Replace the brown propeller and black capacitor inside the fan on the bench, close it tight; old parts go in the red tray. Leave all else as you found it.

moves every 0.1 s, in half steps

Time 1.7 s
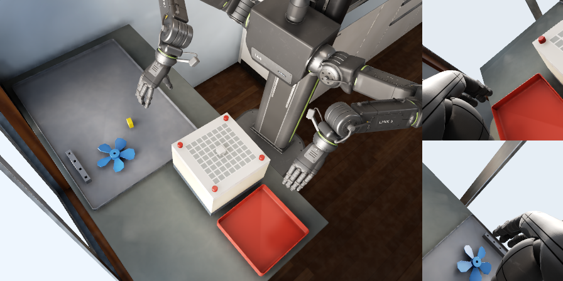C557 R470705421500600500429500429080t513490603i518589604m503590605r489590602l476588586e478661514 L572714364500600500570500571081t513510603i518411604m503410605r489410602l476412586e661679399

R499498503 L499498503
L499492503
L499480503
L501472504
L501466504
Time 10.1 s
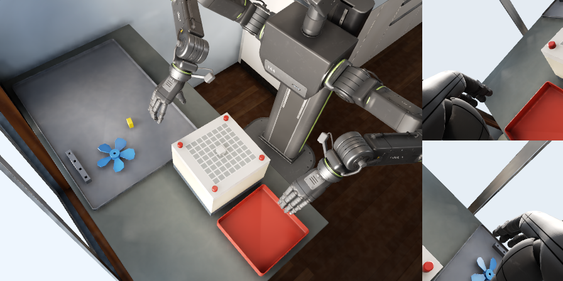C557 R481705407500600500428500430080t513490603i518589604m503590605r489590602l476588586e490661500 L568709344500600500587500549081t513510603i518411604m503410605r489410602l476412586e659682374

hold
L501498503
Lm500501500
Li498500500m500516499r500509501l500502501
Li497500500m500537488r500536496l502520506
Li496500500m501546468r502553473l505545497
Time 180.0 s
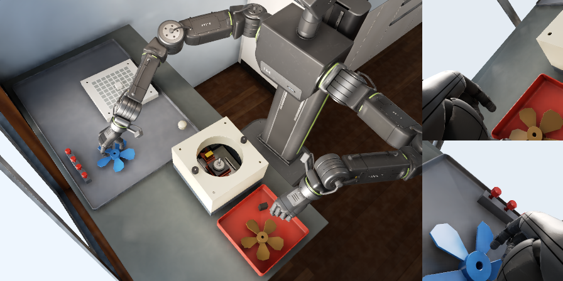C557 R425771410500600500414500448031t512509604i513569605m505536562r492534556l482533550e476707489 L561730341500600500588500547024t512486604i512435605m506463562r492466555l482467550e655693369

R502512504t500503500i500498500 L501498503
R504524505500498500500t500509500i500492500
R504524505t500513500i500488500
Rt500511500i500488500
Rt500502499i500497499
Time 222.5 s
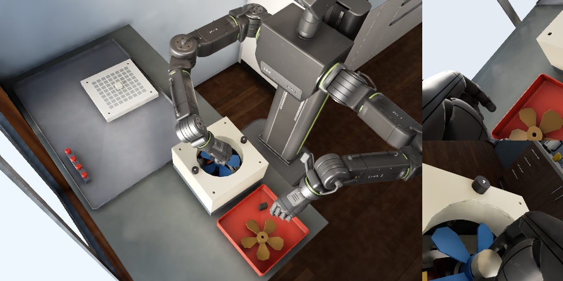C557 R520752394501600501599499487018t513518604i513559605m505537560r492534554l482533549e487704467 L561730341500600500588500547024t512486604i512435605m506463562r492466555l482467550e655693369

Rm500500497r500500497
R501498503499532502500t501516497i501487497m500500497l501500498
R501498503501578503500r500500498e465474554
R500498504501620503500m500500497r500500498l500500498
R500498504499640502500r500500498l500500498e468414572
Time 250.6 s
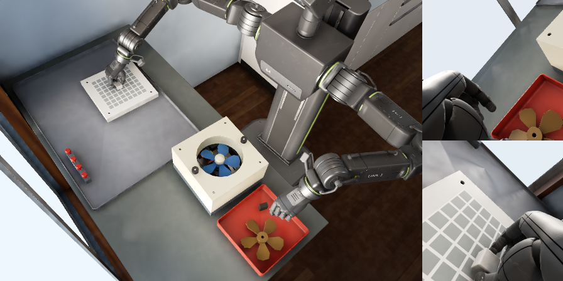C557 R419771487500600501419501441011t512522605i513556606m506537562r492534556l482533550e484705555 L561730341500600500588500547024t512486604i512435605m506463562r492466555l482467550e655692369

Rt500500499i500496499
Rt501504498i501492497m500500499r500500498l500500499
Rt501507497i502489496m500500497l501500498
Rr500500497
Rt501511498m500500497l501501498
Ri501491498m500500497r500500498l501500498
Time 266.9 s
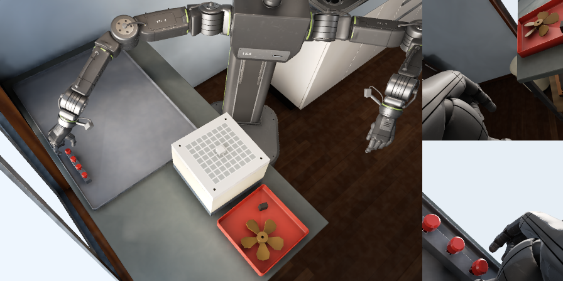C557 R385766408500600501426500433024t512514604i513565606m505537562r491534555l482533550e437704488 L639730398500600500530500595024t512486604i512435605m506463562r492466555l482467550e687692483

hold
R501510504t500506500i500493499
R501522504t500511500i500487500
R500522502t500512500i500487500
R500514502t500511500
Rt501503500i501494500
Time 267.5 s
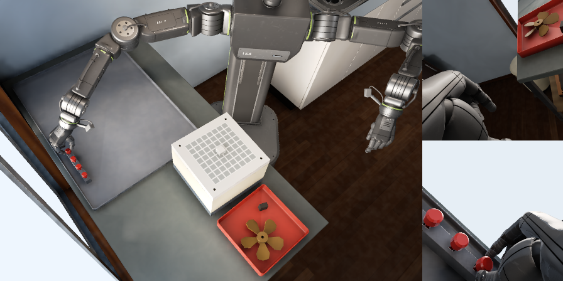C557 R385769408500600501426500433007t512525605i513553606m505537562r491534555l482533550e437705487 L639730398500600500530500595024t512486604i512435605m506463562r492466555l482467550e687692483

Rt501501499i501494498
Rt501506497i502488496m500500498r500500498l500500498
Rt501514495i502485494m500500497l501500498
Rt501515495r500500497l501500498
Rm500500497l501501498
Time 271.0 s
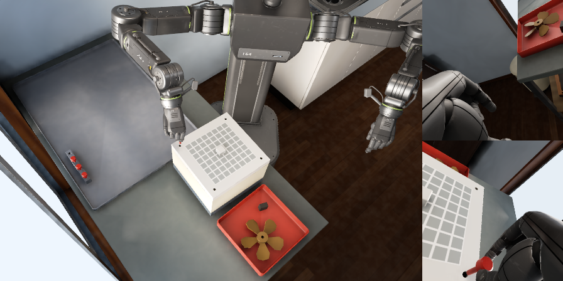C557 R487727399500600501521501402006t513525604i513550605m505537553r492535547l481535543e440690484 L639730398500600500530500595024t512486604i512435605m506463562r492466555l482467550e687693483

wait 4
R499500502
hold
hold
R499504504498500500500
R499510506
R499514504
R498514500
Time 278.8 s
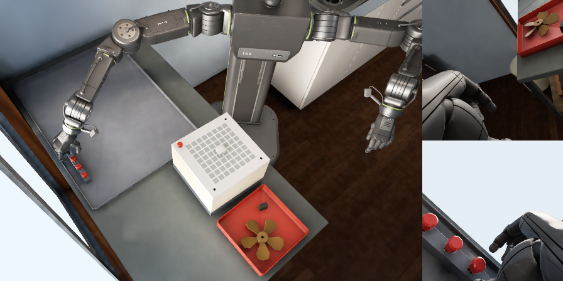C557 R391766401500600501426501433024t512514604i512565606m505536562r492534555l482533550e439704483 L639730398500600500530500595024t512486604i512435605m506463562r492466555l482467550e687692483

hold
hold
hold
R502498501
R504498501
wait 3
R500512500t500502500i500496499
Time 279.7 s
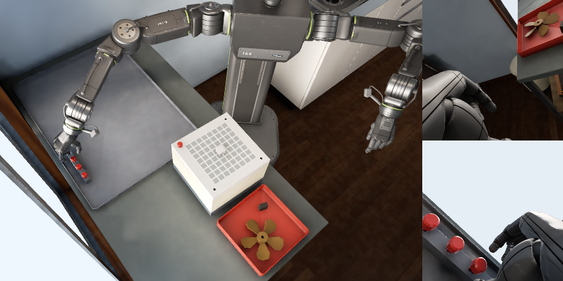C557 R392766401500600501426500433024t512514604i512565606m505536562r492534555l482533550e439704483 L639730398500600500530500595024t512486604i512435605m506463562r492466555l482467550e687692483

R500524500t500508501i500490500
R502524500t500511500i500487500
Rt500511500i501488500
Rt500510500i501493500
Rt501502499i501496498
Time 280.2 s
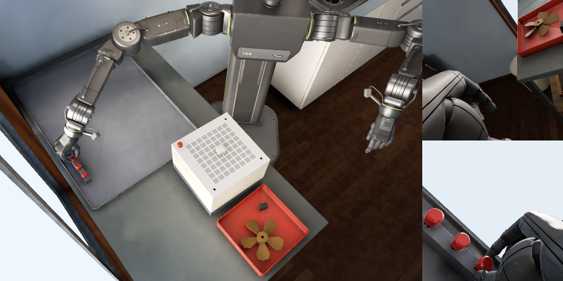C557 R392769400500600501426500433007t512525605i513552606m505536562r492534555l482533550e439705482 L639730398500600500530500595024t512486604i512435605m506463562r492466555l482467550e687692483

Rt501506497i502490496m500500498r500500499l501500499
Rt501512495i502485494m500500497r500500497l501500498
Rt501514496
R500498502m500500497l500500498
Rr500500498l500500498
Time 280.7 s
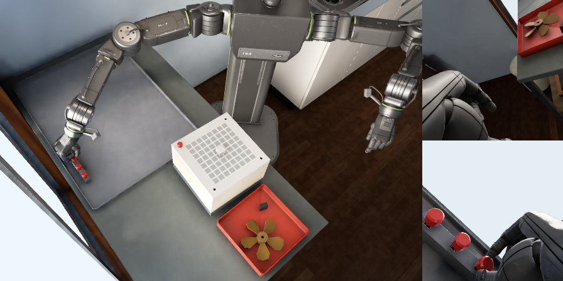C557 R392769400500600501426500433005t513525604i513550605m505537559r492534553l482533548e439705482 L639730398500600500530500595024t512486604i512435605m506463562r492466555l482467550e687692483

R500494502m500500497r500500498
R502468501r500500498l500500498
R508440500
R534416498500498500500m500500498r500500498l500501498
R569408498500494500500
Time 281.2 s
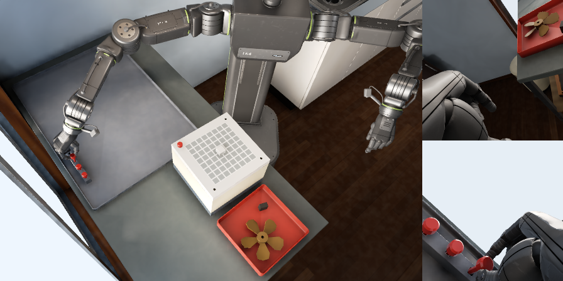C557 R392764400500600501426500433006t513525604i513550605m506537556r492533550l482533545e439703484 L639730398500600500530500595024t512486604i512435605m506463562r492466555l482467550e687692483

R603412494500490500500
R624422494500488500500m500500498r499501499l500501499
R636432493500486500500e494480526
R640436492500484500500e498478517
R642438494500484500500e501474506
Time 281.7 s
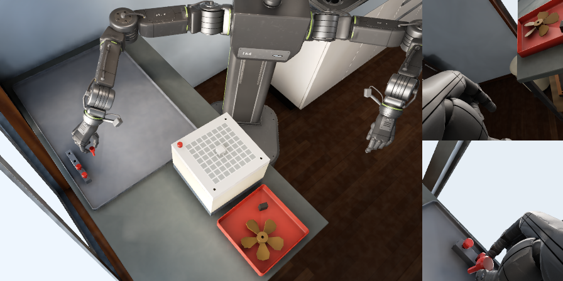C557 R415747398499600500431500427006t513525604i513550605m506537553r491534548l482535543e436699491 L639730398500600500530500595024t512486604i512435605m506463562r492466555l482467550e687692483

R644438493502484500500m500501499r500501499l500500499e505476495
R644438493501486498500e509474484
R644438493501486498500
R642438494501486498500
R642440494500484500500
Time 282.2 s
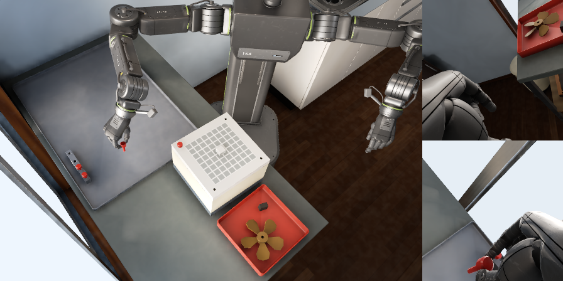C557 R441737397499600500438500422006t513525604i513550605m506538552r491535547l482535543e438694489 L639730398500600500530500595024t512486604i512435605m506463562r492466555l482467550e687692483

R644440493500484500500e528452454
R646442491500484498500e537430455
R646448493501486498500e545422448
R646456493501486498500e553420447
R649468494502484500500e561424445
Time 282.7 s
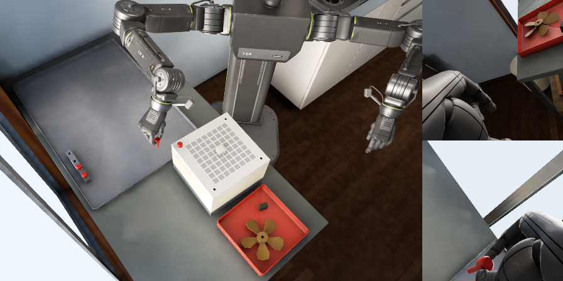C557 R469725394500600500446500416006t513525604i513550605m506538552r491535547l482535543e445682480 L639730398500600500530500595024t512486604i512435605m506463562r492466555l482467550e687692483

R650478492500484500500e565436442
R650486492500484500500e574438440
R650492492500484498500e583440440
R650496494500484498500e588448438
R652498493500484498500e590460438
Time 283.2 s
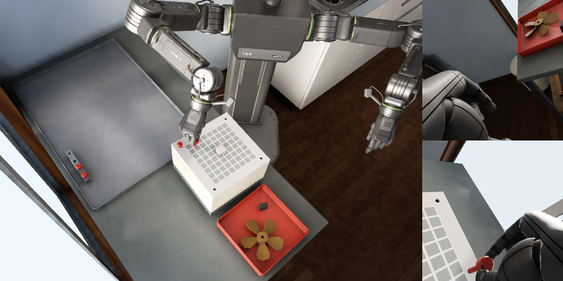C557 R502722392499600500457500410006t513525604i513550605m506538552r491535547l482535543e459669468 L639730398500600500530500595024t512486604i512435605m506463562r492466555l482467550e687693483

R652498493500484498500e597468439
R652500493500484498500e608462444
R650498492500484498500e613466449
R650498494500484498500e614476453
R648500492500484500500e612492453
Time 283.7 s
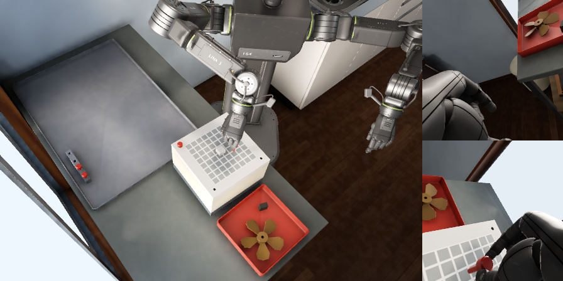C557 R532722390499600501467500406006t513525604i513550605m506538552r491535547l482535543e480661457 L639730398500600500530500595024t512486604i512435605m506463562r492466555l482467550e687692483

R640506494500484498500e605504457
R606524496500488498500
R567538499500492498500
R531536501
R511522502
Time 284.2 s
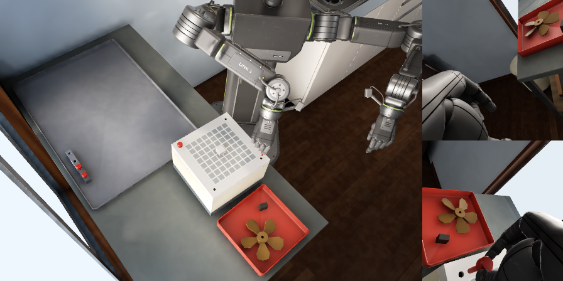C557 R553726389499600501474501404006t513525604i513550605m506538552r491535547l482535543e495663450 L639730398500600500530500595024t512486604i512435605m506463562r492466555l482467550e687693483

hold
hold
hold
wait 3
R495498503
hold
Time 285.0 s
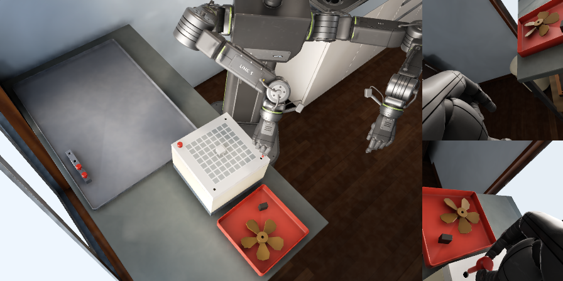C557 R553727389500600501474501403006t513525604i513550605m506538552r491535547l482535543e496664450 L639730398500600500530500595024t512486604i512435605m506463562r492466555l482467550e687693483

hold
R496500501
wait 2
R499504504503500497500
R501506506507500496500
R499510504
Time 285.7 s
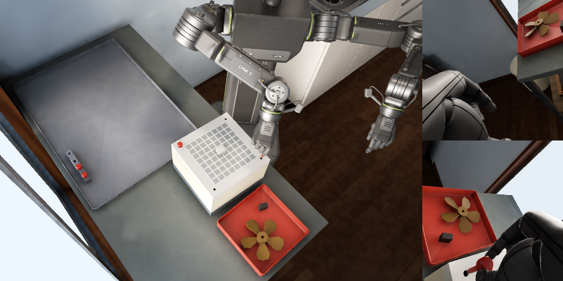C557 R553728389501600502474502403006t513525604i513550605m506538552r491535547l482535543e495664450 L639730398500600500530500595024t512486604i512435605m506463562r492466555l482467550e687693483

R496510501503500497500
R494510499
R494510499
R494510501
R497512503
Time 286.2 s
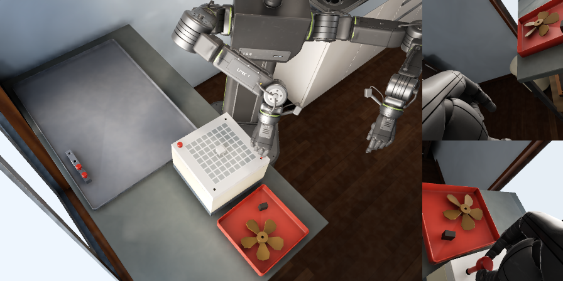C557 R552730389502600504474504404006t513525604i513550605m506538552r491535547l482535543e494666449 L639730398500600500530500595024t512486604i512435605m506463562r492466555l482467550e687693483

R499508502
hold
Rt502514495i502488496r500501499
hold
hold
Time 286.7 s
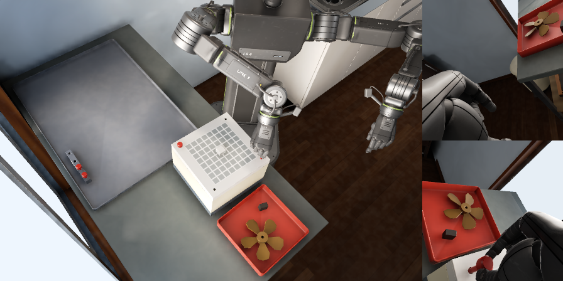C557 R552731389502600504474504404006t513526604i513551605m506538552r491536547l482535542e494666449 L639730398500600500530500595024t512486604i512435605m506463562r492466555l482467550e687693483

R499504502t502519493i504480492
R499510502t502520492i504478490
R499516502t502521492i505477490
R497520503i504477490
R497520503
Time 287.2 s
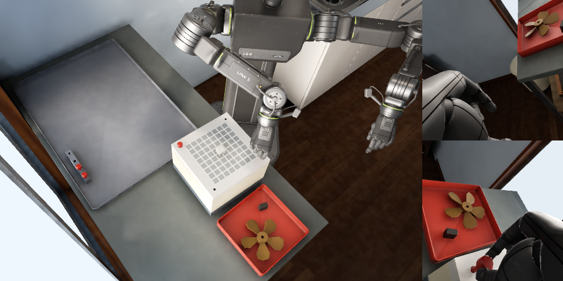C557 R552733389502600504474504404005t513526604i513550605m506538552r492536547l482535542e495667448 L639730398500600500530500595024t512486604i512435605m506463562r492466555l482467550e687693483

R499520502i504478490
R499514502e507504496
hold
hold
hold
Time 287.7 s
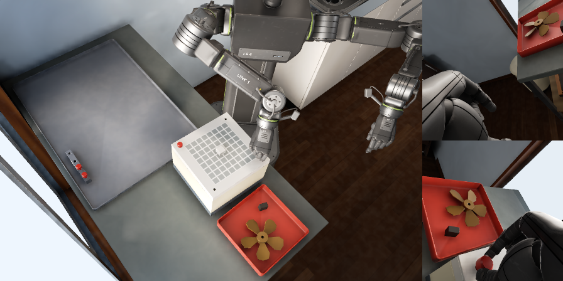C557 R552736388502600504474504404005t513526604i514550605m506538552r492536547l482535542e495668447 L639730398500600500530500595024t512486604i512435605m506463562r492466555l482467550e687693483

hold
R499498502t501511497i501488496
R499494502t499500500i500499500
R499490502t500499500i500501500
R499486502t500499500i500501500
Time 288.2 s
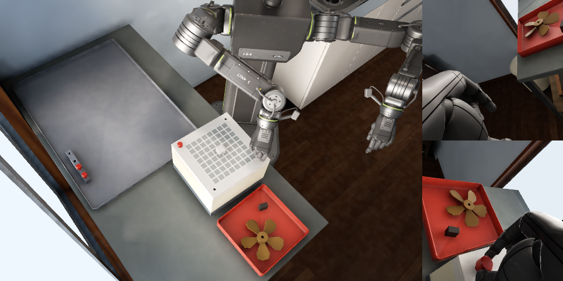C557 R552736389502600504474504404007t513524604i514551606m506538552r492536547l482535542e495667448 L639730398500600500530500595024t512486604i512435605m506463562r492466555l482467550e687693483

R497482503t500499500i500502500
R499478504t500498500i500502500
R502478518t500492500i500509499m500499504r500499503l500499503
R505482532t500494500i499508499m500499505
R506492536m500500506r500498506l501499505
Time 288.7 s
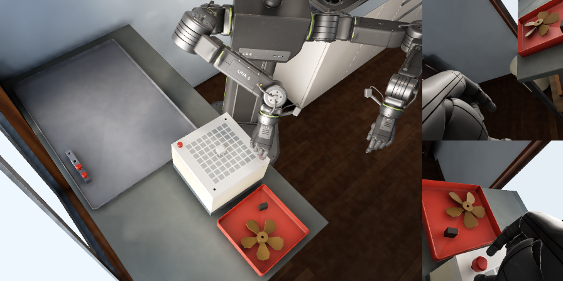C557 R553733390502600504474504404015t513519604i514558605m506537555r492535548l481534544e494666449 L639730398500600500530500595024t512486604i512435605m506463562r492466555l482467550e687693483

R505500532i499502500m500500505r500499503l501499502
R503508520m500500505l500500501
R500514510r500500502l500500501
R499518504l500500502
R499520502
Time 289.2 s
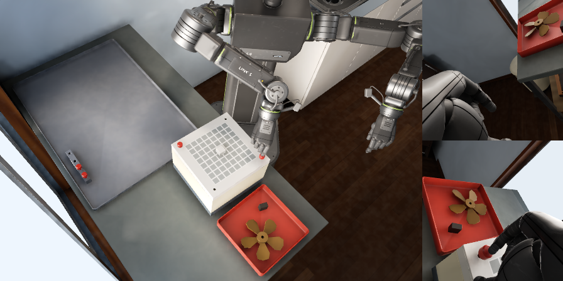C557 R554733394502600503474504404019t513517604i512561605m506537562r492534553l482533548e494665449 L639730398500600500530500595024t512486604i512435605m506463562r492466555l482467550e687693483

R497526503r500500502e507506494
R497530503l500500501
R497532503i500500501
R497530503
Rl501500501
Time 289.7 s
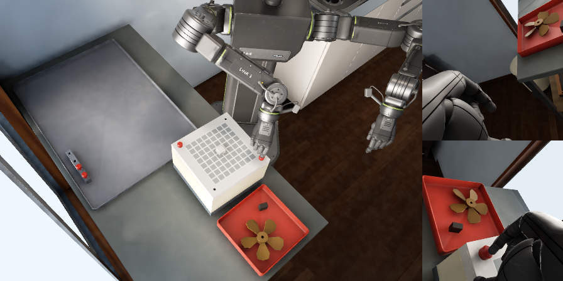C557 R554736394502600502474502403019t513517604i512561605m506537562r492534555l482533549e495665449 L639730398500600500530500595024t512486604i512435605m506463562r492466555l482467550e687692483

hold
R497526503
hold
hold
R499510504t500497501i501505502
R499496504i501506502
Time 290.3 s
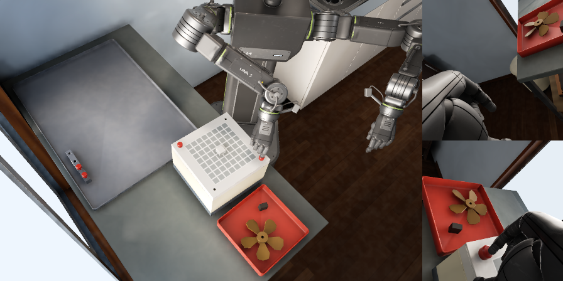C557 R554735394502600501474501403021t512515605i513561605m506537562r492534555l482533550e495665449 L639730398500600500530500595024t512486604i512435605m506463562r492466555l482467550e687692483

R499482502t500498500
R494472501i500506501
R471470500504504499500i500504500
R439478504502506500500i499499499
R400488503500510500500e430494526
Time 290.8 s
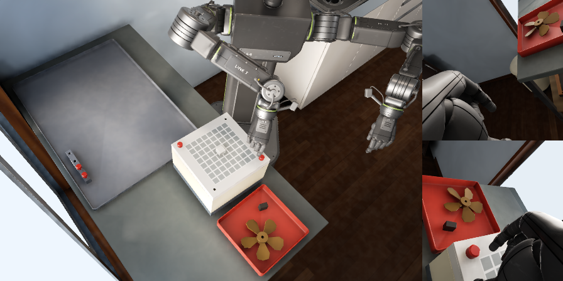C557 R549732394502600504472504404024t512515604i513566606m506537562r492534555l482533550e492664451 L639730398500600500530500595024t512486604i512435605m506463562r492466555l482467550e687693483

R373494501500512500500i500498499e414496534
R358496500500516500500e405500543
R352496501500516502500e404506547
R351498502499516502500e405514551
R351496502499516502500e408518554
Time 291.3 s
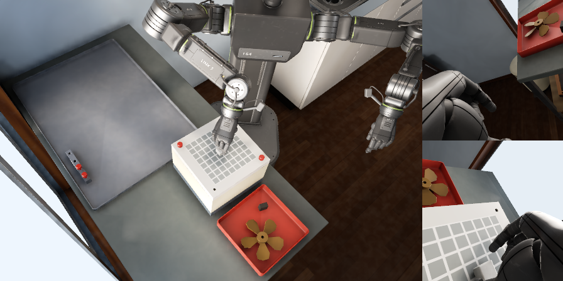C557 R524731394502600503464504407023t512515604i513564605m506537562r492534555l482533550e473664459 L639730398500600500530500595024t512486604i512435605m506463562r492466555l482467550e687692483

R351498502499516502500e412522555
R351498502500516502500e419524558
R350498500500516502500e423528559
R350498500500516502500
R350500500499516502500e428550554
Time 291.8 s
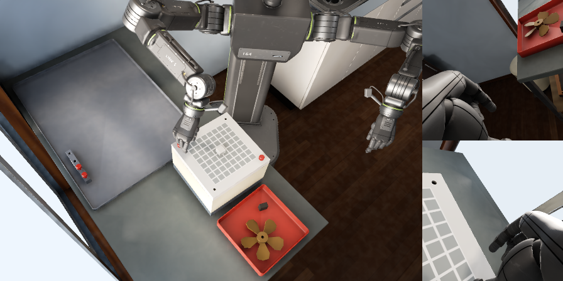C557 R495730393502600503454503411023t512515604i513564605m506537562r492534555l482533550e456669471 L639730398500600500530500595024t512486604i512435605m506463562r492466555l482467550e687693483

R351506502499516502500
R351514502499516502500
R352524501499516502500e448562543
R356536501499516502500e455564537
R359544502499516502500e461568534
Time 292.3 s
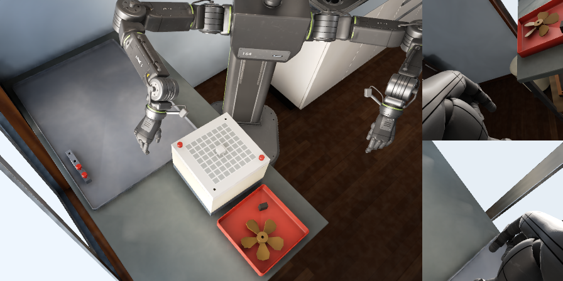C557 R462735393501600502444502417023t512515604i513564605m506537562r492534555l482533550e444681481 L639730398500600500530500595024t512486604i512435605m506463562r492466555l482467550e687693483

R359550502499516502500e468562530
R359550502499516502500e473560527
R361550502499516502500e481552517
R361552502499516502500e486552509
R361552502499514502500e491540506
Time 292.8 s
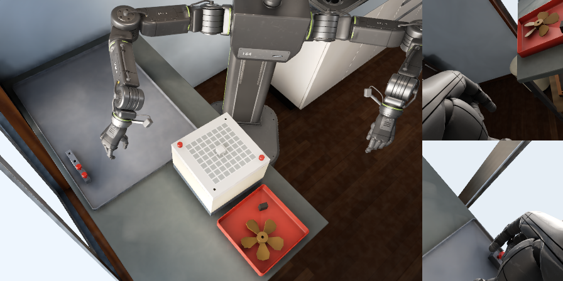C557 R437744393501600501436502423023t512515604i513564605m506537562r492534555l482533550e439693486 L639730398500600500530500595024t512486604i512435605m506463562r492466555l482467550e687693483

R361552502499514502500
R363552501499514502500
R365552501499516502500
R367554500499516502500
R377558500499514502500
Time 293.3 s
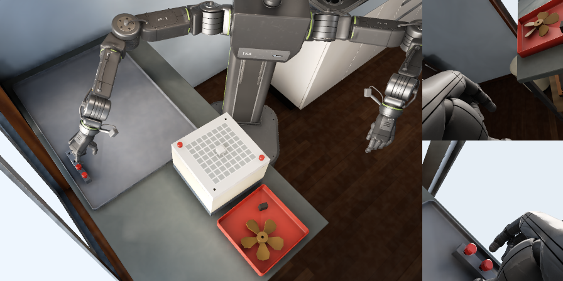C557 R407756394501600502428501431023t512515604i513564605m506537562r492534555l482533550e439699483 L639730398500600500530500595024t512486604i512435605m506463562r492466555l482467550e687692483

R409562498
R444562499
R477544499
R494524499498502500500
hold
